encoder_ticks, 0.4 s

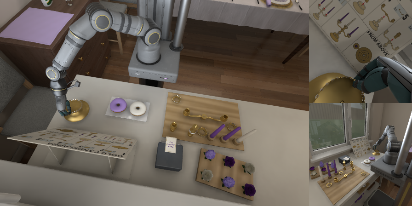R joints 55 53 5 80 46 36 -92, 458 -354 850, -3 0 -100, 100 8 -3, 0, tips 13 33 104, 16 44 104, 4 44 105. Torso joints 576. Base. Camera 775 108 1597, -52 -3 -86, -15 99 5
2670,2654,2104,2954,2570,2456,997,0,13,33,104,16,44,104,4,44,105,576,0,0,2048

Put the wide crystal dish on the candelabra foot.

2590,2678,2028,2897,2501,2492,1112,0,16,49,97,17,33,99,3,41,103,576,0,0,2048
